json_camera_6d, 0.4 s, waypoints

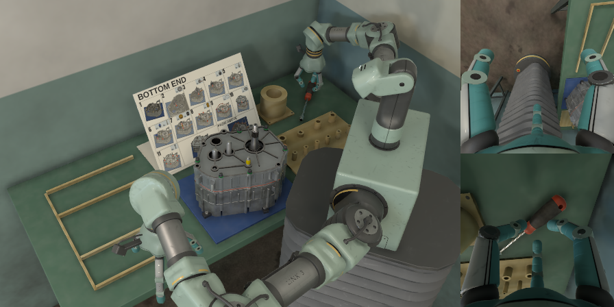R 312 -271 2042, 3 64 77, 100 -4 0, 39, tips 0 -28 147, 24 14 146, -24 14 146. L -143 243 1151, -1 71 71, -85 -37 37, 142, tips 0 82 146, 71 -41 147, -71 -41 147. Base. Camera 1295, 0 -71 -70
{"right": {"position": [0.312, -0.271, 2.042], "rotation": [-0.024, -0.766, 0.643, 0.999, -0.035, -0.004], "gripper": 0.039, "thumb": [0.000, -0.028, 0.147], "index": [0.024, 0.014, 0.146], "middle": [-0.024, 0.014, 0.146]}, "left": {"position": [-0.143, 0.243, 1.151], "rotation": [-0.521, 0.600, -0.607, -0.853, -0.371, 0.366], "gripper": 0.142, "thumb": [0.000, 0.082, 0.146], "index": [0.071, -0.041, 0.147], "middle": [-0.071, -0.041, 0.147]}, "base": [0.000, 0.000, 0.000]}

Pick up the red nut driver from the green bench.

{"right": {"position": [0.327, -0.307, 2.083], "rotation": [-0.234, -0.783, 0.576, 0.971, -0.219, 0.098], "gripper": 0.043, "thumb": [0.000, -0.030, 0.147], "index": [0.025, 0.014, 0.146], "middle": [-0.025, 0.015, 0.146]}, "left": {"position": [-0.143, 0.243, 1.151], "rotation": [-0.521, 0.601, -0.606, -0.853, -0.372, 0.365], "gripper": 0.142, "thumb": [0.000, 0.082, 0.147], "index": [0.071, -0.041, 0.147], "middle": [-0.071, -0.041, 0.147]}, "base": [0.000, 0.000, 0.000]}
